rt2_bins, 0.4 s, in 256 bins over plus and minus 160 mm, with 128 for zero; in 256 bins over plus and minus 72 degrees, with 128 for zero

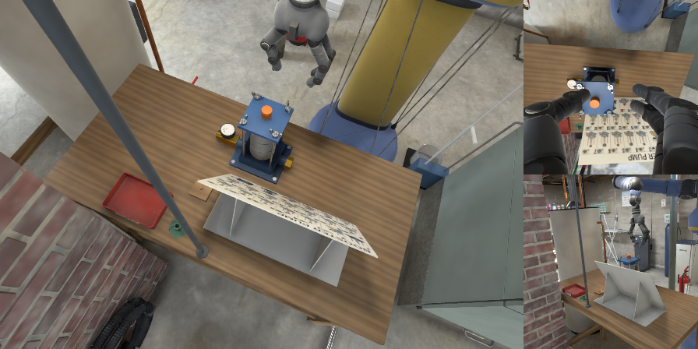R 621 -318 352, 0 7 -100, 2 100 7, 70, tips 0 -47 175, 15 46 176, -15 46 176. Base. Camera 1148 -216 900, -40 -11 -91, -39 92 6

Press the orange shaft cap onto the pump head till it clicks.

1 128 128 128 128 128 128 138 128 128 128 128 128 128 128 128 128 128 128 128
